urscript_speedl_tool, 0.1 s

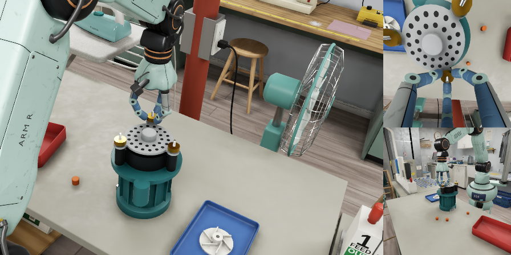R -25 518 765, 0 100 1, -61 -1 79, 21, tips 0 -19 146, 17 8 146, -15 9 146. Base. Camera 733, 8 58 81, 99 -13 0

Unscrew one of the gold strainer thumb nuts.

speedl(in_tool([0.000, 0.000, 0.000, -0.02, 0.02, -2.19]), a=5)
rq_move(244)
set_thumb([0.000, 0.000, 0.000])
set_index([0.000, 0.000, 0.000])
set_middle([0.000, 0.000, 0.000])
set_base([0.000, 0.000, 0.00])
